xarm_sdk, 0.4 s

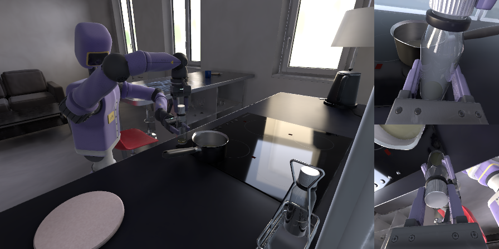R 412 -80 171, 0 1 -100, -90 -43 -1, 32. L 414 -81 77, 62 -78 -10, -79 -62 0, 44. Camera 461 -798 407, -3 92 -39, 100 3 -2
right.set_servo_cartesian([412.0, -80.0, 171.4, -179.6, 0.5, -64.4])
right.set_gripper_position(396)
left.set_servo_cartesian([414.1, -81.3, 76.9, 180.0, -84.2, -51.7])
left.set_gripper_position(546)

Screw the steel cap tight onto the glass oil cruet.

right.set_servo_cartesian([411.8, -80.0, 171.7, -179.7, 0.5, -73.9])
right.set_gripper_position(4)
left.set_servo_cartesian([414.7, -81.8, 77.2, 180.5, -84.0, -51.9])
left.set_gripper_position(432)
